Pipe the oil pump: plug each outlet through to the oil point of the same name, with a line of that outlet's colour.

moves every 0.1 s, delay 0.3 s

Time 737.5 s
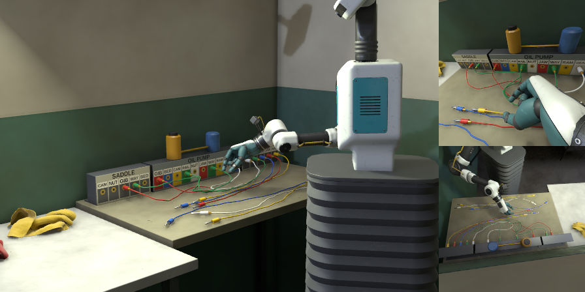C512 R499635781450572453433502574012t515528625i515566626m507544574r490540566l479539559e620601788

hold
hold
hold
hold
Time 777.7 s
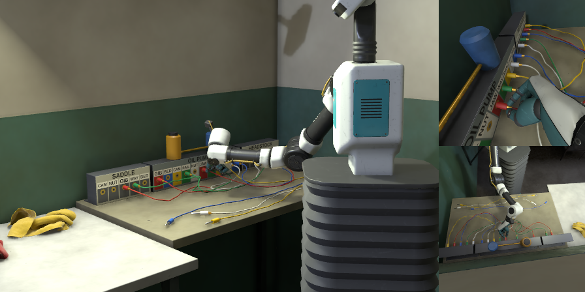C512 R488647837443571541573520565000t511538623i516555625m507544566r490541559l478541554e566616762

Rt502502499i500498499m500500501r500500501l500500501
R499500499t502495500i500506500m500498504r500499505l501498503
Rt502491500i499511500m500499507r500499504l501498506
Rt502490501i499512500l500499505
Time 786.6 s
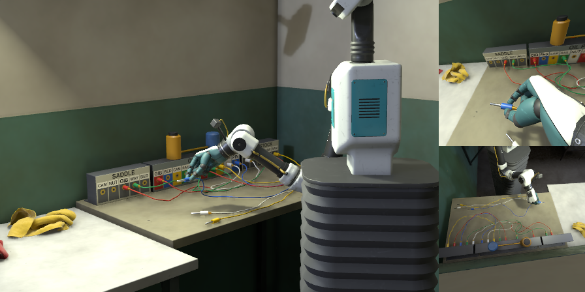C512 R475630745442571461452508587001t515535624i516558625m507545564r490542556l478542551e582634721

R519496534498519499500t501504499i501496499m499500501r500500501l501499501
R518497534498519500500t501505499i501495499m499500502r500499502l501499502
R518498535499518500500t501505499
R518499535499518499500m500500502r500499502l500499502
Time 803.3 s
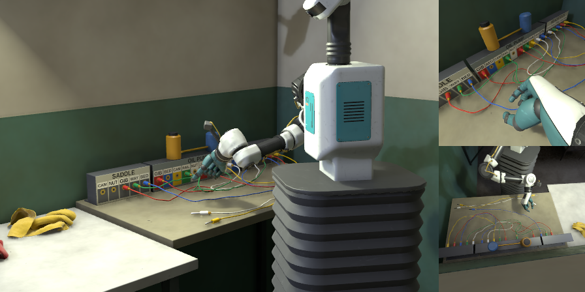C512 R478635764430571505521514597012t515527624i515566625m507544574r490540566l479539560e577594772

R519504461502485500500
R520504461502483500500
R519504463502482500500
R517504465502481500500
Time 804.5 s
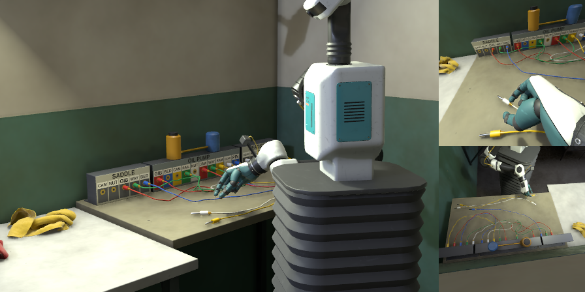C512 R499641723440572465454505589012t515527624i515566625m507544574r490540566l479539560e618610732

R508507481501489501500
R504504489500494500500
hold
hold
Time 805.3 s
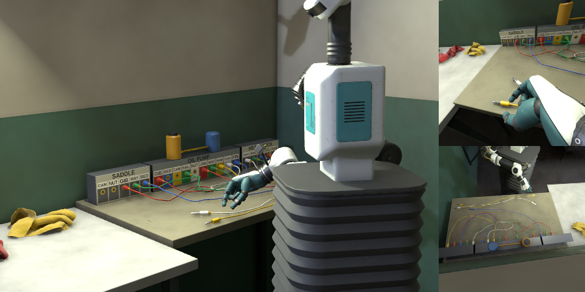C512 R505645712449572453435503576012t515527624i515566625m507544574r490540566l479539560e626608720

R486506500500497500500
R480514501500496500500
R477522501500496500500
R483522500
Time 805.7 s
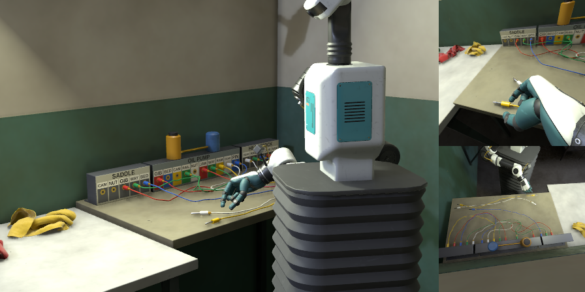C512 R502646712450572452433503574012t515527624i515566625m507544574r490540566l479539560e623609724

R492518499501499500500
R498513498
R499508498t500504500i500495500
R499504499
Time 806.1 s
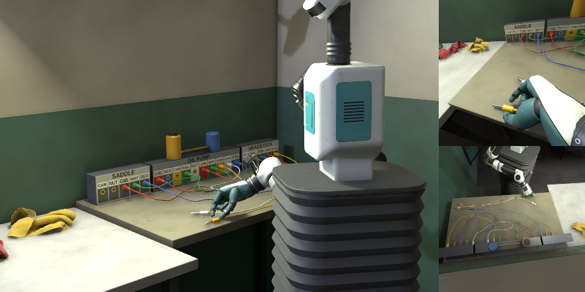C512 R496656713451572450430502572012t515527624i515566625m507544574r490540566l479539560e616614726

R499504500t500504500i500495500
Rt500504500i501494500
R500503499i501494500
R501502498t499504500i500494500
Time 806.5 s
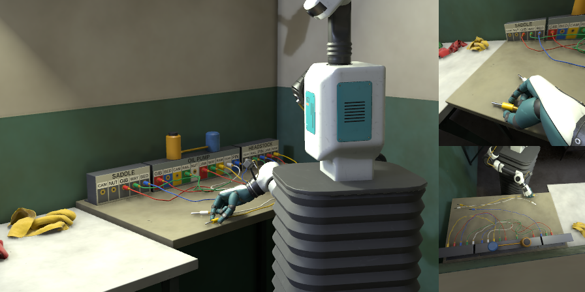C512 R495657713451571450430501571007t515531624i516563626m507544574r490540566l479539560e615615725

Rt499504500i500494499
R500501499t500502499i500494498
R500501499t500506498i501490496m500500498r500501498l500500498
Rt501511496i502487495m500500497r500500497
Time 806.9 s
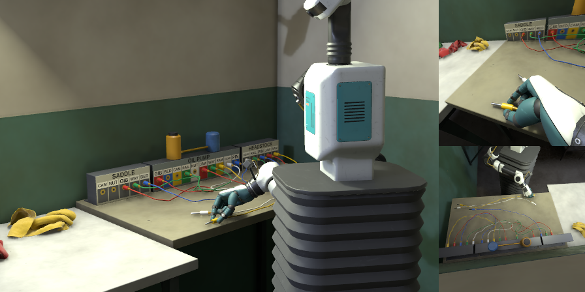C512 R495657712451571450430501571003t515533625i516559627m507544574r490540566l479539560e615615725

Rm500500497l501500497
Rm500500497r500500497
Rm500500497r500500497l501500498
R500499499t500511497m500500497l500500498
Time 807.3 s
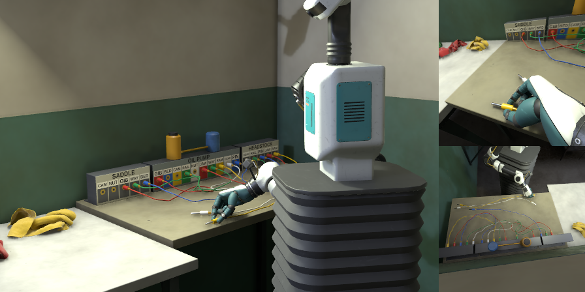C512 R495657712451572450430502571002t516533624i516557625m507544571r490540563l479539558e615615725

R500495499m500500497r500500497l500500498
R500489499500502499500t500510497i501491497m500500497l500500498
R498479501499505499500t501507498i501494498m500500497r500500497l500501498
R497471504499508499500t501505499i501495499m500501498r499501499
R494468508499513499500r499502500
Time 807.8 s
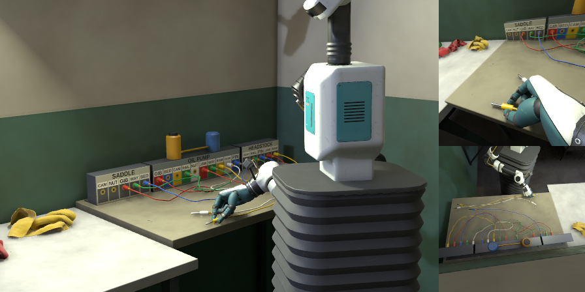C512 R495656713451572450430502572002t515533624i516557625m507544567r491540560l479540555e616615725

R490470513499517499500m500500501
R488475516499519499500t501506498
R487482518499520499500t501508498i501493498
R486488519499520499500t501509497i501492497m500500499r500501499
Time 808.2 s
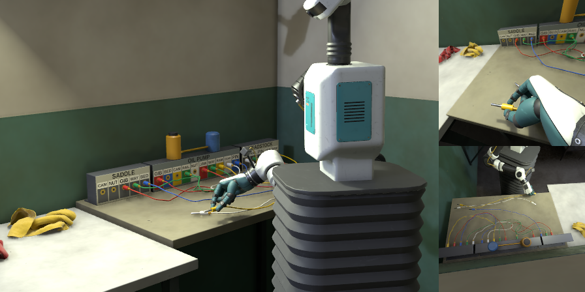C512 R494645716445572457442505581003t515533624i516557626m507545565r490541559l479541553e613618724

R486491520499519499500t501510497i501490496m500501498r500501498l500501499
R485493522498519499500i501489496
R484494523498519499500i501491497m500501498r500501498l500501498
R485495521499516499500t501508498i501492498
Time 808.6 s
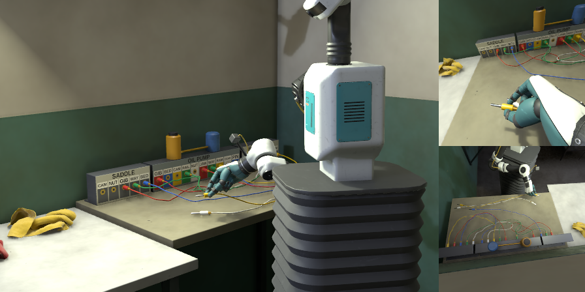C512 R488638725436572473468507594002t515533624i516557626m507544566r490542559l479541553e602625721

R488496516500512500500t501507498i501493498
R493497509500506500500t502505499i501495499m500499501r500500501l500500501
Ri501495498m500499502r500499502l501499502
Rt501505499
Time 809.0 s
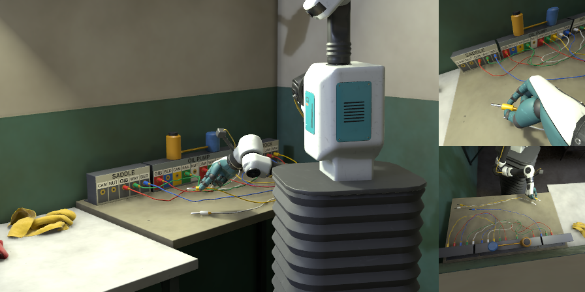C512 R482636735432572488492510599003t515533624i516557626m507545563r490543556l478542551e590628725

Rm500499502l501499502
hold
hold
R499500498
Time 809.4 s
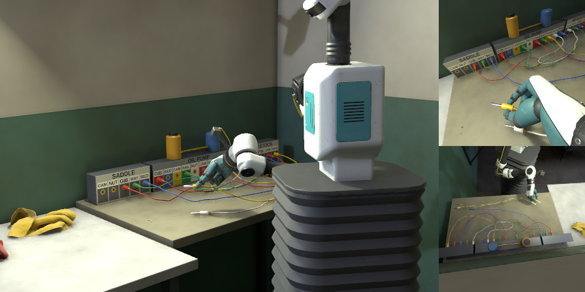C512 R481636737431572490496510599003t516533624i516558626m507544565r490542558l479541553e589628727

R498500498
hold
R499499498
hold
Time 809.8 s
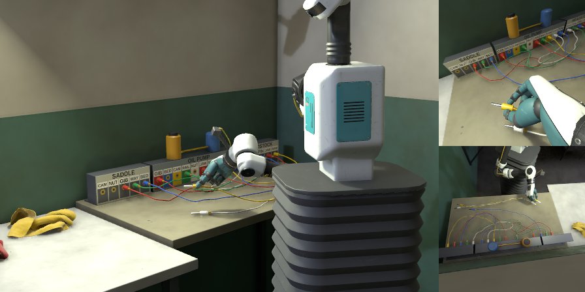C512 R481636737431572490495510599002t515533624i516558626m507544566r490542559l479541554e589628726

hold
B502499505
B509498519
B518496537
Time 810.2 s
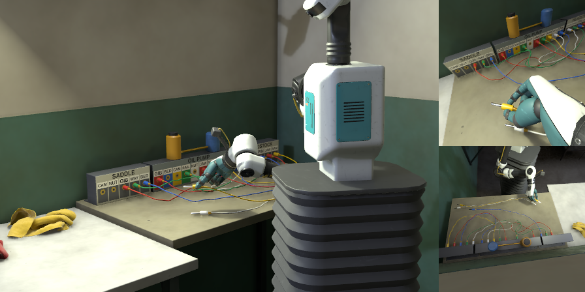C512 R480636737431572490495510599002t515533624i516558626m507544566r490542559l479541554e589629726

B525495550
B527495556
B526495552
B520496541
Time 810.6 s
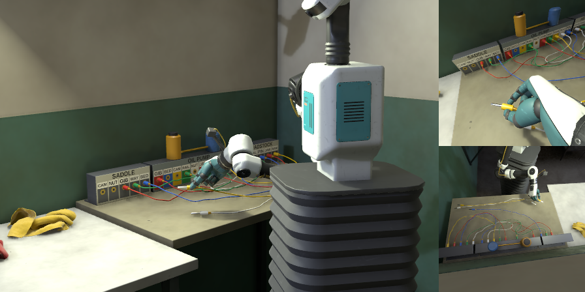C512 R470636730432571484488510599002t515533624i516558626m507544566r490542559l479541554e574629727

B511498524
hold
hold
hold
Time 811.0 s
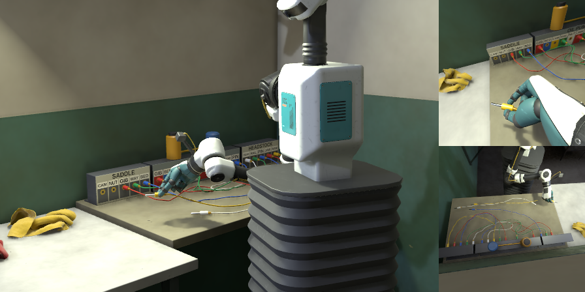C512 R448636713435572475474510596002t515533624i516558626m507544566r490542559l479541554e557629726

hold
hold
hold
hold
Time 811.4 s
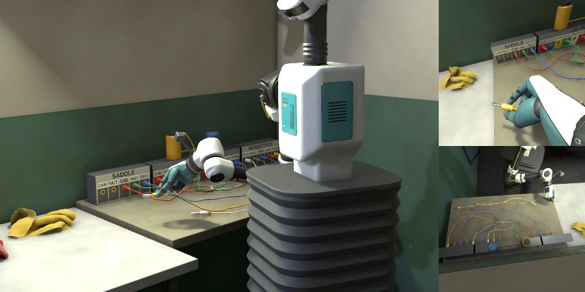C512 R450636713435572475473510596002t515533624i516558626m507544566r490542559l479541554e557629726

hold
hold
R495501503500503500500
R489504509499508500500
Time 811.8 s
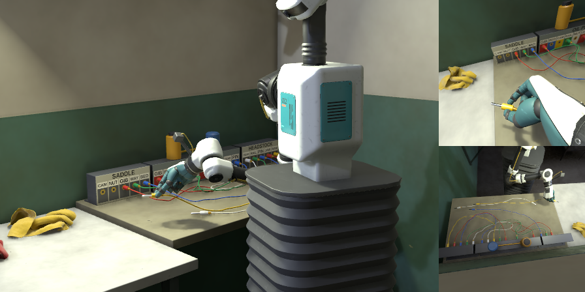C512 R449636713435572475473510596002t515533624i516558626m507544566r490542559l479541554e557629726

R483505514499513500500
R479504516499516499500
R478502517499517499500
R478500517498518500500
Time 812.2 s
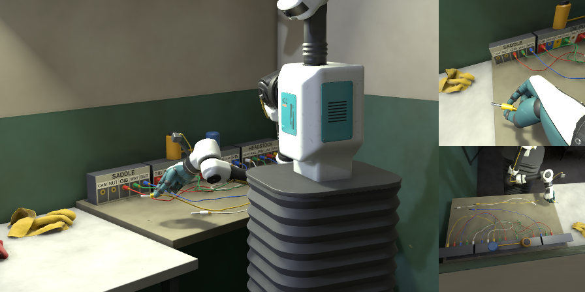C512 R446637716433572479481511598002t515533624i516558626m507544566r490542559l479541554e552629727

R478500518498518500500
R478500518498518500500
R478500518499518500500
R478499518499518500500
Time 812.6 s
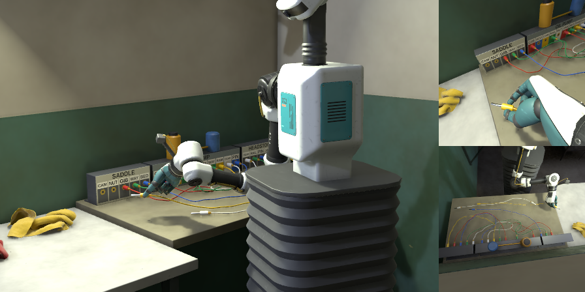C512 R437639725430571495506513599002t515533624i516558626m507544566r490542559l479541554e537630726

R478500518498517500500
R477501518498517501500
R476502520499518501500
R477503520499518500500
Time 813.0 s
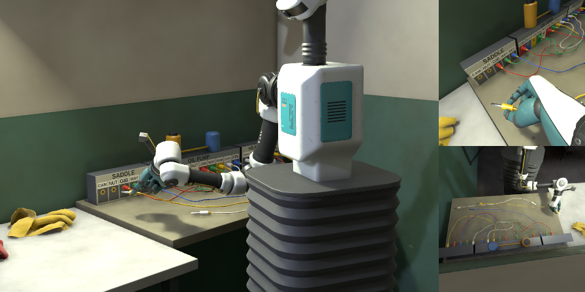C512 R428639733431571510529515594002t515533624i516558626m507544566r490542559l479541554e526630724

R476505521499518501500
R476507521499517501500t502507498
R479509519499515501500
R482509516499512501500t502508497i501494498
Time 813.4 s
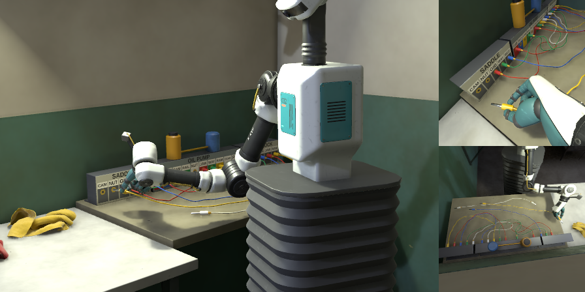C512 R417641743436571528555518581002t515533624i516558626m507544566r490542559l479541554e507625720

R488508512499508501500t501509498i501492498m500501499r500500499l500501499
R493505507499504501500t501509497i501491497m500501498r500501498l500501498
R498502503500502500500t501508498
Rt501504499i501494498
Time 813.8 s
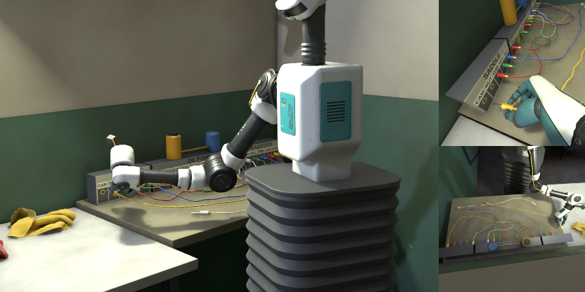C512 R409645751441571539569520569002t516534624i516558626m507544566r490542559l479541554e497620716

Rm500500501r500499501l500499501
hold
Rr500499502
hold
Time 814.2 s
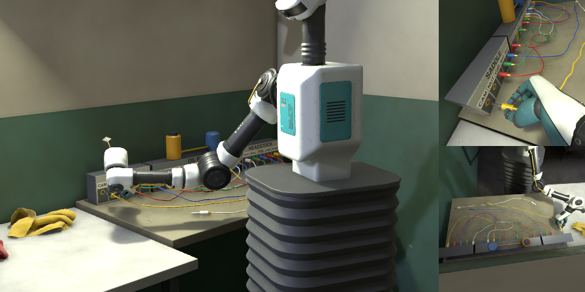C512 R407647753443571541572520566002t516534624i516558626m507545565r490543557l478541552e494618715

R502498500
R502497501
Rm500499501l501500501
hold
hold
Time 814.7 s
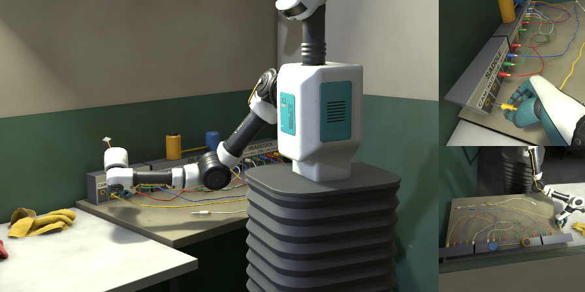C512 R407647753443571541572520566003t516533624i516558626m507545566r490542559l478540553e494618716

R499498501499502500500
R498498503499503500500
R497497504499502500500
R498498503
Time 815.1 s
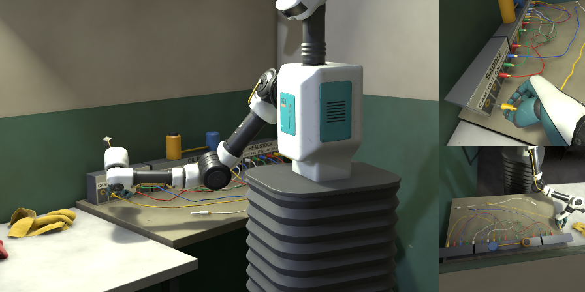C512 R407647754443571541572520566002t516533624i516558626m507544567r490542559l479540554e494618716

R498498503
R498498503500500500500
R498497503
R498498502
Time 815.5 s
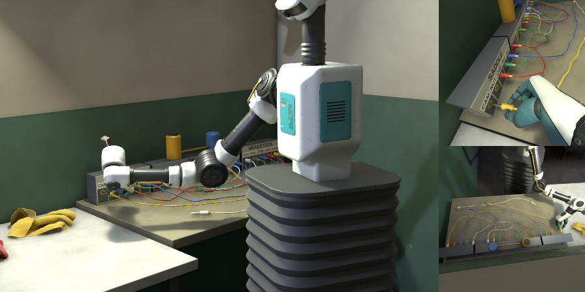C512 R405647756444572541574521564002t516533624i516558626m507544567r490542559l479540554e492616716

hold
R501498500
hold
hold
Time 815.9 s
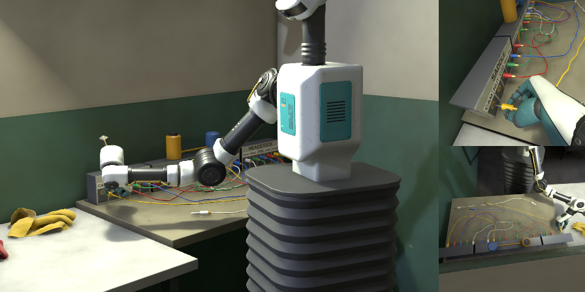C512 R404647757444572541574521564002t516533624i516558626m507544567r490542559l479540554e490615715

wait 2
R500498501t500510497i501490497
R498498502t501517494i503483494
R496498504t502521492i504479492m500501498r500501498l500501499
R495498504i504479491l500501498
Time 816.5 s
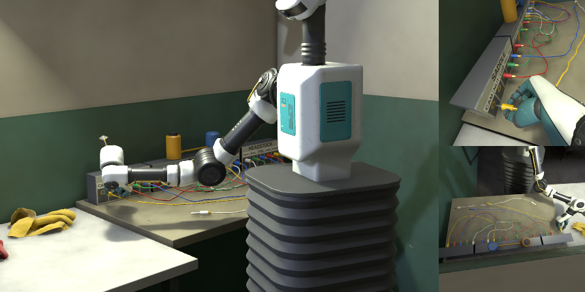C512 R404647757444572541574521564002t516534624i516558626m507544567r490542559l479540554e490615716

R495497504t503522491i501476489m500501497
R494496504t502519493m500500499
R498498502t501507498i500494498m500500501l500500501
R502498498t502499500i506501501r500500501
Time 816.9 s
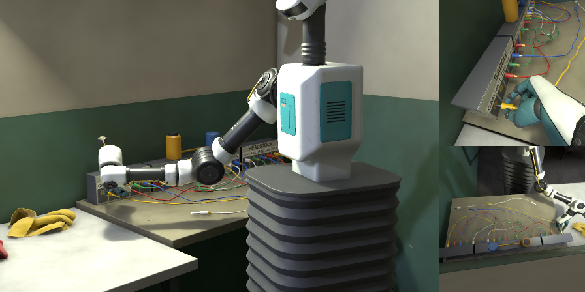C512 R402647758445572541574521563000t516535624i522555626m507545565r490542558l478541552e488614715

R509499491501498501500t501498500i506503501
R514500486502497502500t501497500i504503500
R512500488
R506498494t499505500i497501499m499499509r500498508l501498507
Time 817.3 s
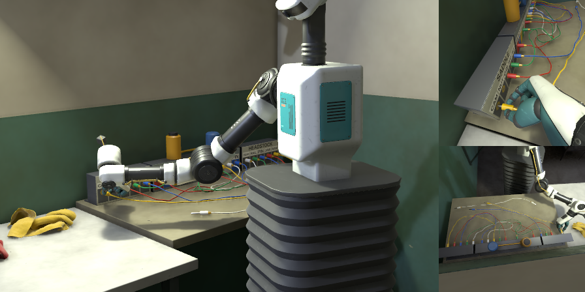C512 R402647759444572541574521564003t516533624i521558626m507545565r490542558l478541553e490615716

Rt499505500i492497499
hold
R500499501t500503499i496496499m500500502l500500501
R500498501t501513496i501487495m500500498r500500498l500500498
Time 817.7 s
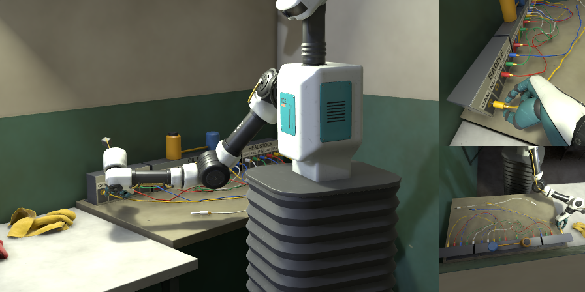C512 R405647755442570541572521566005t516532624i523560626m507544567r490542560l478541554e493618716

Rt501505499i501495499m500500499r499500500l500500499
R500497501t501511496i502489496m500500497r500500497l500500498
R498498502t502519492i503481492m500500497r500500497l500500497
R496498503t502518493i503482492
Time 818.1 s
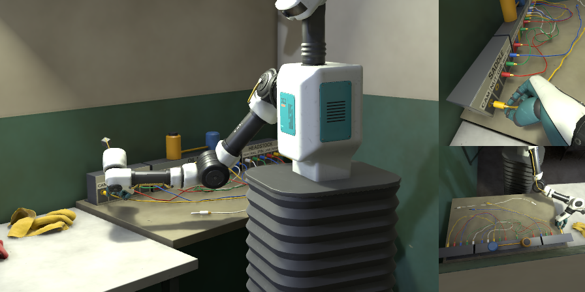C512 R405648755442570541572521566000t515538623i516555624m506544573r490540565l479539559e493617716

R494498504t502516494i501484493m500500497r500500497
R493498505t501515494i495487494m500500497r500500497l501501498
R493498504t502513495i495489495m500500497l501501498
R494499504t503511497i498490496m500500497r500500497l501501498
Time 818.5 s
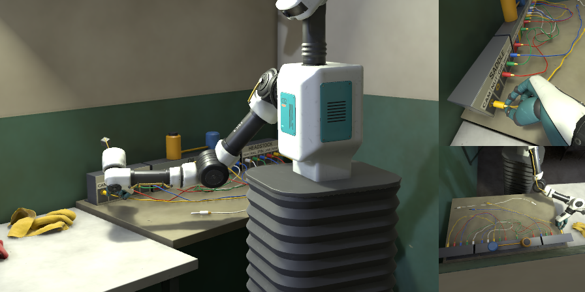C512 R404648756442571541573521566000t515539623i525553625m506544570r490540562l479539556e491616715

R494500505t504505499i499495498m500500497r500501497l500500498
R493500506t505504499i500496499m500501498r499501499l500501499
R492501507r499502500
R492501507t505505499m500500501
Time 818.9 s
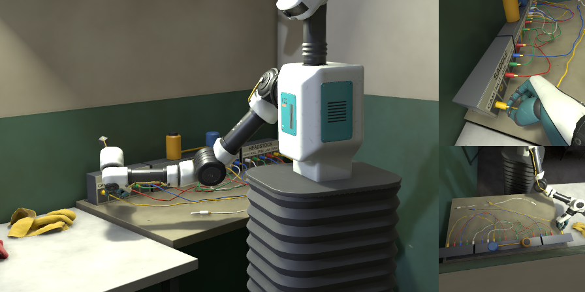C512 R402647757443571541573521566000t510539623i516554624m506544566r490540559l479540553e490615715

Rr500501500
hold
Rl500499501
hold
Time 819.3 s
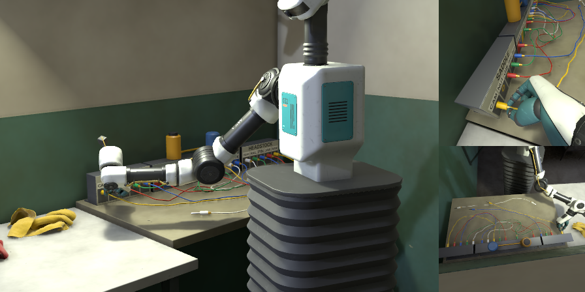C512 R402647758443571541573521565000t510539623i516554625m506544565r490542558l479541553e488614715

hold
R498501502
R503501499l501500500
R504501499i501495498
R503500498l500500499
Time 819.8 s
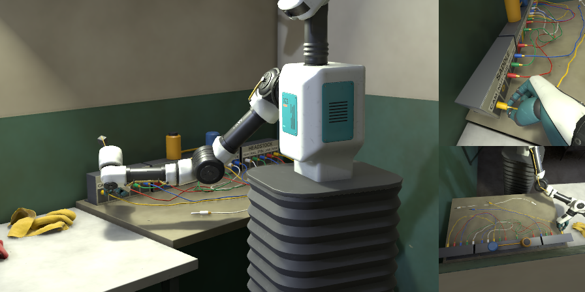C512 R402647758443571541573521566000t510539623i516554625m506544566r490542558l478540554e488614715

Rt504502499i500500499m500500501r500499502l500500501
R501500499t503496500i499507501m500498504r500500503l500499504
R501500500t503491500i498512501m500498505r500498506
Rt502490501i498512501m500498505r500499505l500500502
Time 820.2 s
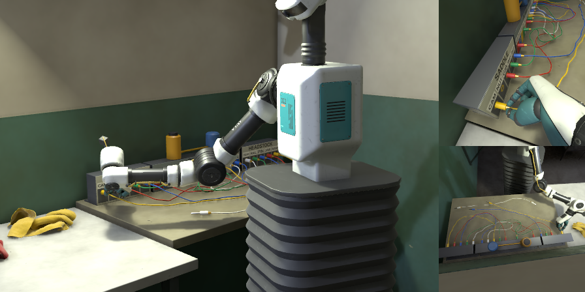C512 R402647758442570541572521566000t512538624i517553624m506544566r490542558l478540553e490615716

R501498500t501493501m500500502r500499504l500500502
Ri499503500m500500502
Rm500501502
Rr500500501l501500501
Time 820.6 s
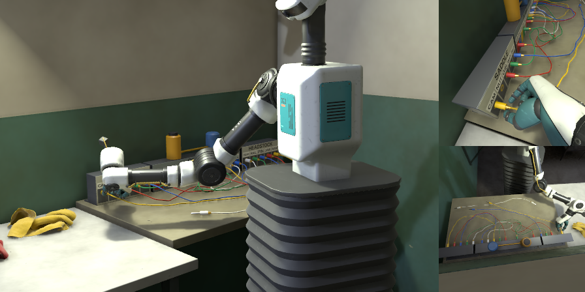C512 R402648758442570541572521566010t515528624i515565625m506542572r490540565l478540557e490615716

hold
R502498499i500499500m500501501
Rl500499501
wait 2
R508491494501497500500
R516483488501494500500
R526479484501490499500
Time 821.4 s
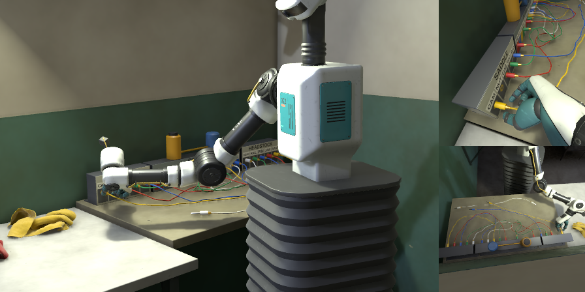C512 R403648758442570541572521566012t515527625i515566625m506543574r490540566l479539560e491616716

R534477482502487498500
R540478481502484498500
R542481481502482499500
R543485481503482499500
